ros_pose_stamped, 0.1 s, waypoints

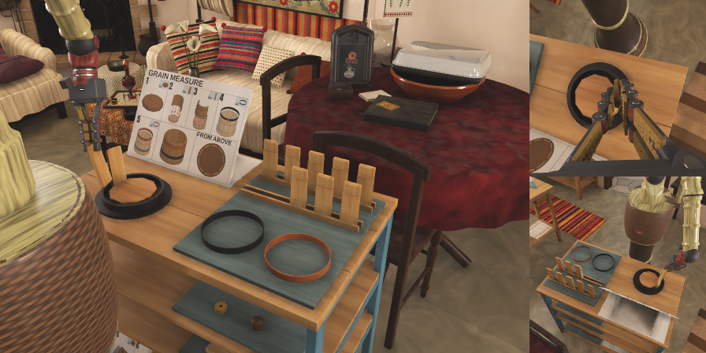R 470 293 167, -33 -28 -90, -32 93 -17, 9. Base. Camera -274 -741 766, 72 46 -51, 53 -85 -1
pose: {position: {x: 0.4703, y: 0.2929, z: 0.1665}, orientation: {x: 0.143, y: -0.965, z: 0.115, w: 0.186}}
gripper: {position: 0.0087}
base: {forward: 0.0000, left: 0.0000, turn_left: 0.000}

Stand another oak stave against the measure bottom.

pose: {position: {x: 0.4756, y: 0.2907, z: 0.1637}, orientation: {x: 0.147, y: -0.964, z: 0.116, w: 0.189}}
gripper: {position: 0.0000}
base: {forward: 0.0002, left: -0.0001, turn_left: 0.000}
